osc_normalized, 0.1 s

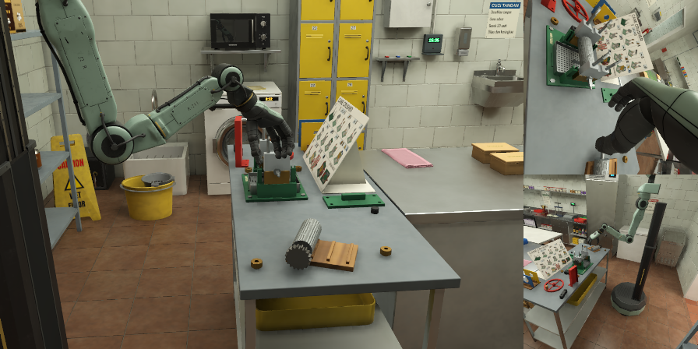R 561 171 1055, 18 -27 -95, 73 68 -5, 74, tips 19 10 149, 27 103 150, 5 103 150, -17 103 145. Base. Camera 394 -1122 1460, 10 94 -33, 99 -11 0

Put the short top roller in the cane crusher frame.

[0.047, -0.040, -0.023, -0.035, 0.017, 0.105, -0.28, 0.000, 0.000, 0.000, 0.000, 0.000, 0.000, 0.000, 0.000, 0.000, 0.000, 0.000, 0.000, 0.000, 0.000, 0.000]
